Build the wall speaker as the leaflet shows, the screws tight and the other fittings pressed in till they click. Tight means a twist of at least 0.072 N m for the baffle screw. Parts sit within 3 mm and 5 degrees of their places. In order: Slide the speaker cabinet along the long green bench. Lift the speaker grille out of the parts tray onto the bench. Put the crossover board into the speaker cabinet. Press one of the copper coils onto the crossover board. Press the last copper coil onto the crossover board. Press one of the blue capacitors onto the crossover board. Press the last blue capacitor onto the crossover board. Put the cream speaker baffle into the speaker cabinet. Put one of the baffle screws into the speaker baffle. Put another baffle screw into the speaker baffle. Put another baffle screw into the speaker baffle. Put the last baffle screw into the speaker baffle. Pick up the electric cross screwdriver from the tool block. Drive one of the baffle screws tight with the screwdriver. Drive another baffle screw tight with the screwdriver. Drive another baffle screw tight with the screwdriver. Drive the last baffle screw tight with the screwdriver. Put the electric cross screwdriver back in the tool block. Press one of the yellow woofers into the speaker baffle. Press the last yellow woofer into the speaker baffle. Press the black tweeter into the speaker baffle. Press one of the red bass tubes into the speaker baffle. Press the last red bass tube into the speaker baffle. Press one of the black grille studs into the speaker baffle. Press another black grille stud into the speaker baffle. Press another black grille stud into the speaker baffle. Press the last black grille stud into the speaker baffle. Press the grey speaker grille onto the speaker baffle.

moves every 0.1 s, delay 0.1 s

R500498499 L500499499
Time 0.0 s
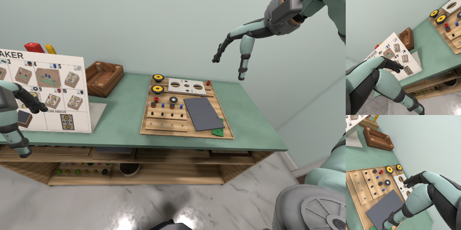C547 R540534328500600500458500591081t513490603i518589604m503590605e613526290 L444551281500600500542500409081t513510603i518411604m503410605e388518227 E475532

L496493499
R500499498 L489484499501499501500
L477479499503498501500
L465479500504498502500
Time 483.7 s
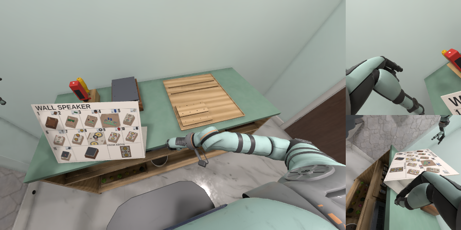C553 R501634304476596514404474512000t513533605i515542605m506536560e606596287 L355573328482592534544539419059t512510603i513415605m505464563e370529222 E483547

Rm500500498
Ri500496499
hold
R501499499
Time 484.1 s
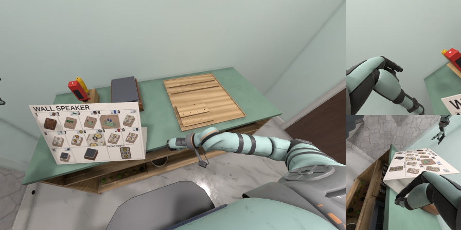C553 R501634302476596513404474512000t513533605i515542605m506536558e607596285 L355573327482592534544538419059t512510603i513415605m505464563e371529219 E483547

Rt501504499i501498499
hold
Rt500503499i500499500
R494499497t500502499i500501500m500500501
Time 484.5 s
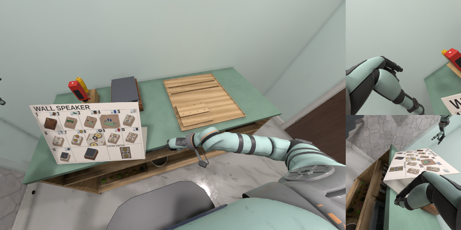C553 R501634302476596513404474512000t513532605i515540605m506536558e607596285 L355574327482592534544538419059t512510603i513415605m505464563e371529220 E483547

R483500494m500500502
R471502493t500504498i500499499
R462504492t500504499
R457504490
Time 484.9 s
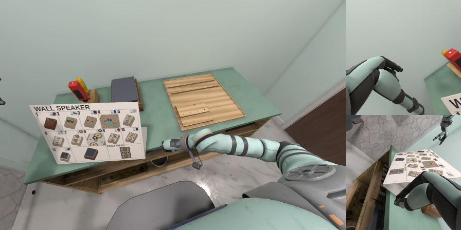C553 R494635301476596513404474512000t512531605i515540605m506536559e599603286 L355573327482592534544538419059t512510603i513415605m505464563e370529220 E483547

R455504489m500500499
R454503489i500501500
R454504489
R455506491
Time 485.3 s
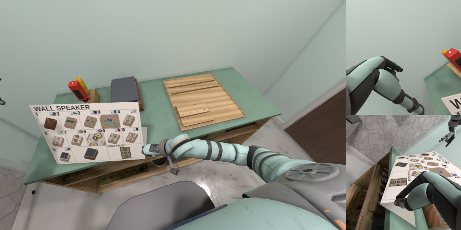C553 R474637296476596513404474512000t512531605i515540604m506536559e579614286 L355574327482592534544538419059t512510603i513415605m505464563e371529220 E483547

R455507494t500504498m500500501
R456509496
R458510497
R464508498t501505499i501500500m500500499
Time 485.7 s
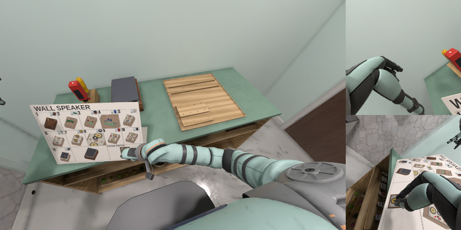C553 R451642293476596513404475512000t512531604i515540604m506536560e554618285 L355574327482592534544538419059t512510603i513415605m505464563e371529220 E483547

R473506499
R485503500m500500498
R496500500t501504499i500501500
hold
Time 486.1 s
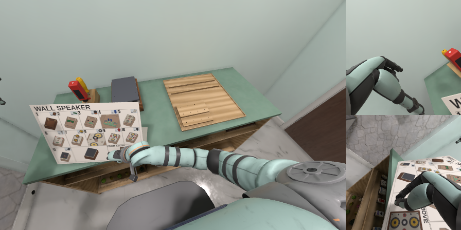C553 R440645293476596513404475512000t512531604i516540605m506536558e546618284 L356574327482592534544538419059t512510603i513415605m505464563e371529220 E483547

Rt500503499
Rm500500501
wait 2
R502499500
hold
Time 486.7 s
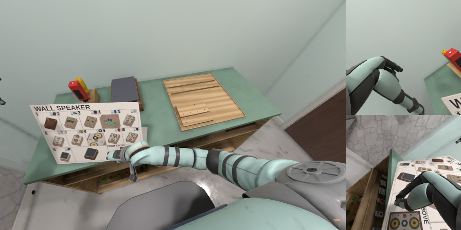C553 R440645293476596513404474512000t512531604i516540605m506536559e546618284 L356574327482592534544538419059t512510603i513415605m505464563e371529220 E483547

hold
hold
R500498508
R499498516
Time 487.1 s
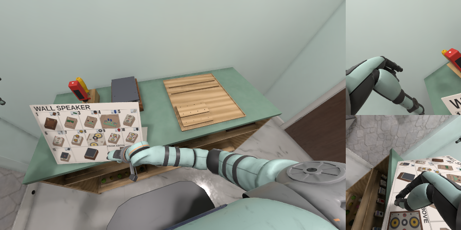C553 R440645293476596513404474512000t512531604i516540605m506536559e546618285 L356573327482592534544538419059t512510603i513415605m505464563e371529220 E483547

R500499520
R500499519
R500498516
R501498514
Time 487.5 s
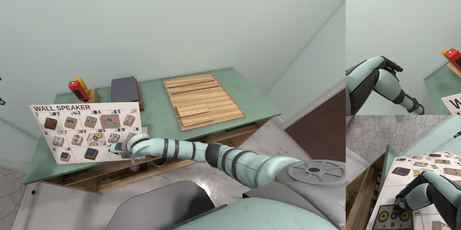C553 R440645302476596513404474512000t513531605i516540605m506536559e546615289 L356574327482592534544538419059t512510603i513415605m505464563e371529220 E483547

R501498513m500500499
R501498513
R501499513
R501499513i500501500
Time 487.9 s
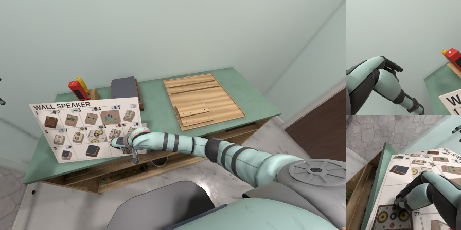C553 R439645308476596513404474512000t513531604i516540605m506536558e546612293 L356573327482592534544538419059t512510603i513415605m505464563e371529220 E483547

R501499513t500506498i501499499
R501499513
R501499513t500503499i500501500
R500498513
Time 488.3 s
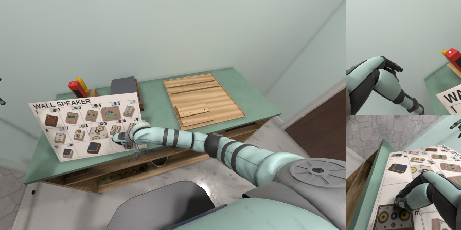C553 R439645314476596513404474512000t513532604i516540605m506536558e545610296 L356573327482592534544538419059t512510603i513415605m505464563e371529220 E483547

R501499513i499502500
R501499511t499503498i500502500
R501499507t499505498i500499499
Rt499503499i500502500
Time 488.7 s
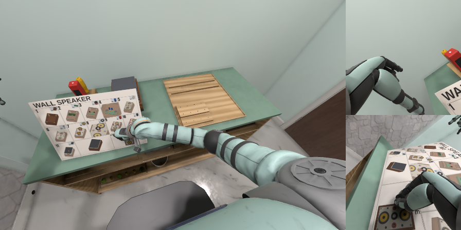C553 R439645319476596513404474512000t513531604i516540605m506536558e545607299 L356573327482592534544538419059t512510603i513415605m505464563e371529220 E483547

Rt499503499i500502500
Ri500502500
Ri500502500
Ri500502500
R501498498i500502500
Ri500502500
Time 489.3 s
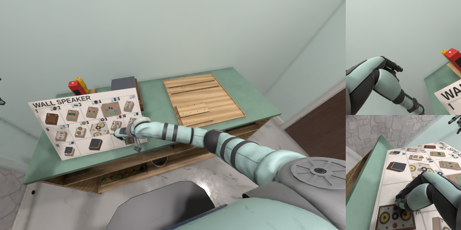C553 R439645319476596513404474512000t512531604i516540605m506536558e545607300 L356573327482592534544538419059t512510603i513415605m505464563e371529220 E483547

Ri500502500
R501498499i500502500
Ri500502500
Ri500502500
R504497496t500499500i500504501
R511496488t500483503i499522504m500500502
R517494481t500463501i499543501m500500504
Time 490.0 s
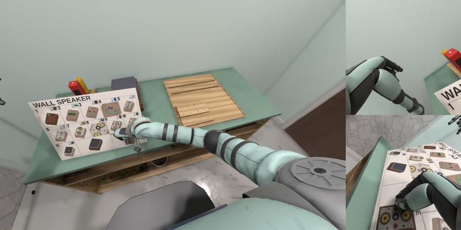C553 R440644319476596513404474512000t512531604i516540605m506536558e545607299 L356574327482592534544538419059t512510603i513415605m505464563e371529220 E483547

R520493477t501460497i498546497m500500504
R524491479t501472496
R532489486
R539487495t500496499i499505498
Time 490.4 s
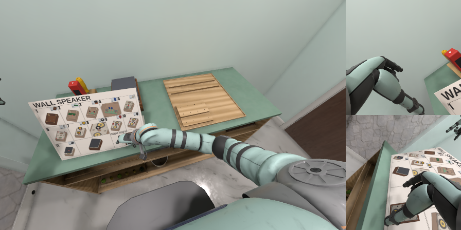C553 R448642310476596514404474512056t512492604i514586605m506536562e554612295 L356573327482592534544538419059t512510603i513415605m505464563e371529220 E483547

R543485505
R546483512t500501500i499500500
R547483514
R547483514
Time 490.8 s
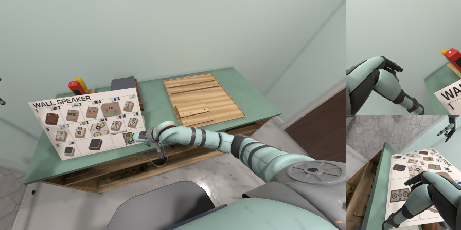C553 R466636311476596514404474512062t512488603i513589604m506536562e572609297 L356573327482592534544538419059t512510603i513415605m505464563e371529220 E483547

R546483513
R546483513
R547482514
R546483514
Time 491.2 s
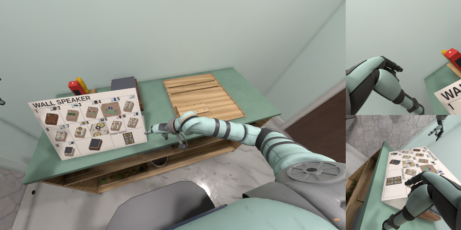C553 R487629317476596514404474512062t512489603i513590604m506536562e592598298 L355573327482592534544538419059t512510603i513415605m505464563e371529220 E483547

R545483514
R541484512
R533488509
R521492506
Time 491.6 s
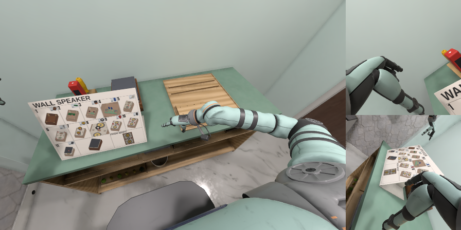C553 R506622323476596514404474512062t512489603i513590604m506536562e609581296 L355573327482592534544538419059t512510603i513415605m505464563e370529220 E483547

R509495503
hold
hold
hold
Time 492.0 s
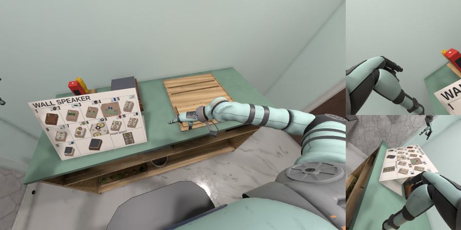C553 R511620325476596513404474512062t512489603i513590604m506536562e613575295 L355573327482592534544538419059t512510603i513415605m505464563e370529220 E483547

hold
hold
hold
hold
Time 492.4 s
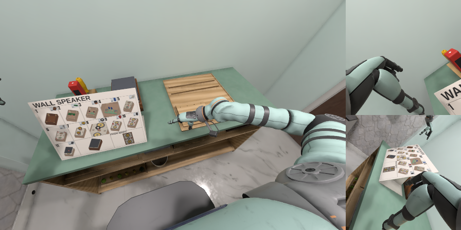C553 R511620325476596513404474512062t512489603i513590604m506536562e613575295 L355573327482592534544538419059t512510603i513415605m505464563e370529220 E483547

hold
hold
hold
hold
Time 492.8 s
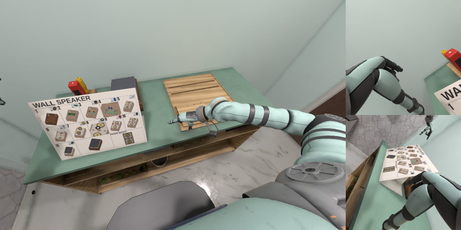C553 R511620325476596513404474512062t512489603i513590604m506536562e613575295 L355573327482592534544538419059t512510603i513415605m505464563e370529220 E483547

done
